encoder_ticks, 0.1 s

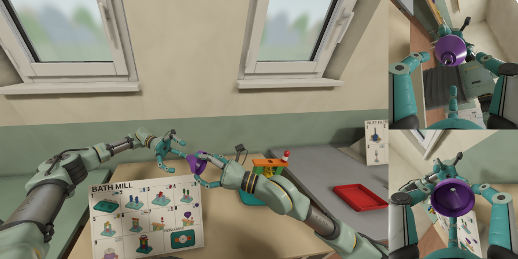R joints 47 35 -52 131 -147 41 -13, 462 47 349, 42 90 -8, 33 -24 -91, 81, tips 0 -48 147, 40 23 147, -45 26 147. L joints 76 44 -82 72 -42 105 -118, 480 129 348, -42 -91 0, 17 -8 98, 99, tips 0 56 146, 50 -29 146, -50 -29 147. Torso joints 406. Base. Head 10 30. Camera 116 17 686, 85 14 -50, 17 -99 0
2578,2446,1456,3540,372,2518,1896,81,0,-48,147,40,23,147,-45,26,147,2908,2544,1110,2870,1571,3237,710,99,0,56,146,50,-29,146,-50,-29,147,406,0,0,2048,2158,2386

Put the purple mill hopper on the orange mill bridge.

2711,2532,1416,3499,554,2589,1846,66,0,-34,145,23,13,143,-27,15,144,2909,2543,1110,2856,1562,3257,700,99,0,57,147,50,-29,146,-50,-30,147,406,0,0,2048,2158,2386
